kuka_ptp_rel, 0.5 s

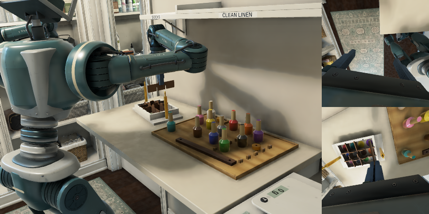R joints 89 41 -76 102 -88 103 91, 457 -171 172, 0 0 -100, -50 -87 0, 2. L joints 145 74 -119 134 -63 98 -162, 290 282 231, 0 0 -100, -64 -77 0, 110. Torso joints 404. Base. Camera -594 -876 483, 78 53 -32, 54 -84 -8

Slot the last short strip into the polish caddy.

R: PTP_REL {A1 -5.40, A2 -6.13, A3 -4.98, A4 -5.94, A5 -6.78, A6 -7.23, A7 0.36}
R: GRIP(0.0)
L: PTP_REL {A1 -0.19, A2 0.21, A3 -0.18, A4 0.22, A5 -0.36, A6 -0.19, A7 -0.02}
SET_torso({t1 2.1})
